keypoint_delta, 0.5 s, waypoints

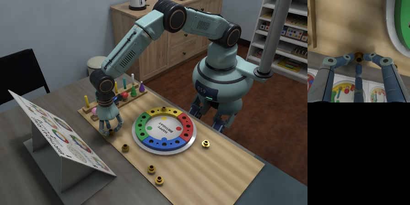R -191 701 681, 0 100 0, 51 0 -86, 26, tips 0 -21 146, 18 11 146, -19 10 146. Base. Camera 744, 0 63 78, 100 0 0

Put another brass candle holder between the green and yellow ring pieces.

R500503500507501489494501511t500506499i495497499m505497499
